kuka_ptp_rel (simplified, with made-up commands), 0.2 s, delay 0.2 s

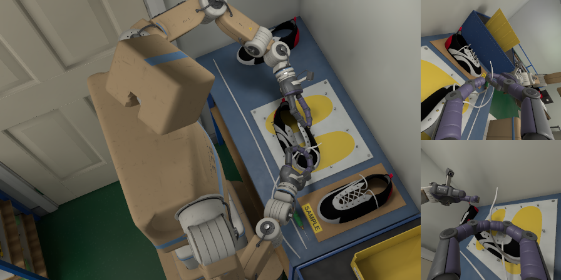R joints -5 19 -37 101 -6 -4 139, 390 -28 159, 70 69 -18, 47 -64 -60, 0, tips 0 -8 129, 0 4 130. L joints 73 30 -119 76 12 39 -149, 421 33 210, -2 -95 -30, -59 -23 77, 21, tips 0 19 146, 0 -18 147. Torso joints 621. Base. Camera 51 -580 1660, 5 43 -90, 92 -37 -12

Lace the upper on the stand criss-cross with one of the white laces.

L: GRIP(20.4)
